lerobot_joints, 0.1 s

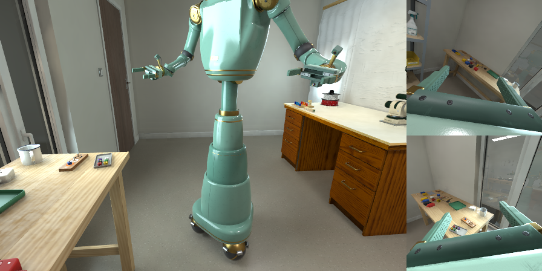R joints -23 42 -16 110 89 31 95, 411 -334 1210, 100 3 -7, 5 -96 27, 110. L joints -37 19 45 92 -60 57 -109, 257 539 1213, 99 -10 -7, -8 -98 18, 110. Torso joints 676. Base. Camera 1019 831 1246, -66 -69 -31, -72 69 0
{"right_j1.pos": -22.6, "right_j2.pos": 41.8, "right_j3.pos": -15.9, "right_j4.pos": 109.9, "right_j5.pos": 88.5, "right_j6.pos": 30.7, "right_j7.pos": 94.7, "right_grip.pos": 100, "left_j1.pos": -37.1, "left_j2.pos": 18.5, "left_j3.pos": 44.9, "left_j4.pos": 91.6, "left_j5.pos": -60.1, "left_j6.pos": 56.7, "left_j7.pos": -108.9, "left_grip.pos": 100, "t1.pos": 676.2, "forward.pos": 0.0, "left.pos": 0.0, "turn_left.pos": 0.0}

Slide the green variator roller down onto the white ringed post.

{"right_j1.pos": -22.4, "right_j2.pos": 41.8, "right_j3.pos": -16.0, "right_j4.pos": 109.7, "right_j5.pos": 88.6, "right_j6.pos": 30.7, "right_j7.pos": 94.7, "right_grip.pos": 100, "left_j1.pos": -37.0, "left_j2.pos": 18.6, "left_j3.pos": 44.8, "left_j4.pos": 91.5, "left_j5.pos": -60.1, "left_j6.pos": 56.6, "left_j7.pos": -108.9, "left_grip.pos": 100, "t1.pos": 676.2, "forward.pos": 26.9, "left.pos": 11.1, "turn_left.pos": -3.5}
